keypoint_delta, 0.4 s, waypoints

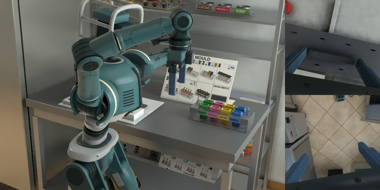R 120 438 1213, 0 100 0, 33 0 94, 110. L -113 883 2216, 0 99 15, 87 7 -49, 110. Base. Camera 930, 1 36 93, 100 -2 0

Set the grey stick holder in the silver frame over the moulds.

R500500500 L500507501499500500499500500 B500500500
